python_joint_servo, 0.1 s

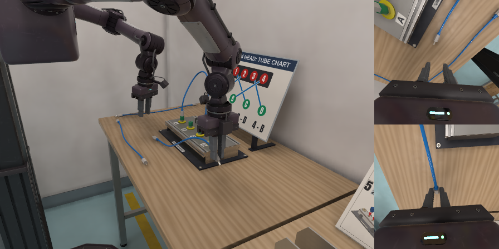R joints 90 58 -120 96 -62 -4 35, 445 -339 113, -1 -4 -100, 100 3 -1, 15. L joints 73 27 -100 102 -83 -16 107, 374 104 116, -7 11 -99, -86 -51 0, 32. Torso joints 899. Base. Camera 55 -902 478, 43 82 -37, 89 -46 0
right.servo_j([1.577, 1.017, -2.097, 1.681, -1.084, -0.077, 0.618])
right.gripper.move(0.015)
left.servo_j([1.279, 0.476, -1.738, 1.780, -1.455, -0.285, 1.862])
left.gripper.move(0.032)
torso.move(0.899)
base.move(0.000, 0.000, 0.000)

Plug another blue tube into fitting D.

right.servo_j([1.545, 1.031, -2.008, 1.586, -0.998, 0.191, 0.518])
right.gripper.move(0.000)
left.servo_j([1.278, 0.475, -1.739, 1.781, -1.455, -0.287, 1.864])
